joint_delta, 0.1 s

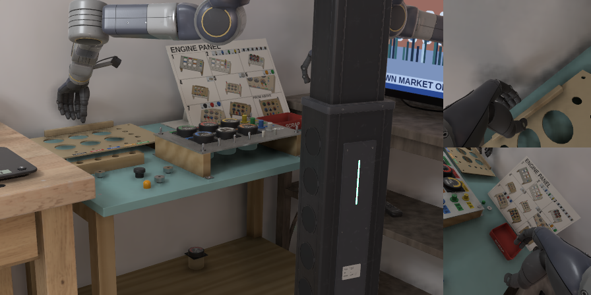R joints 80 80 -85 108 89 -61 -12, 451 -268 173, 0 0 -100, 79 62 0, 62, tips 15 8 124, 24 85 125, 6 85 125, -10 40 66, -21 39 60. L joints 58 87 -110 61 82 -35 23, 622 445 75, 0 0 -100, -98 -18 0, 34, tips 15 -22 124, 21 -72 125, 4 -71 125, -12 -72 121, -28 -74 109. Torso joints 574. Base. Camera -1219 730 500, 89 -36 -27, -37 -93 1

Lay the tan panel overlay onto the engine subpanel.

Rt500500500i500501500m500500500r500501499l500500500 L501501499503498500503501t500500500i500500500m500500500r500500500l500500500 B500500500
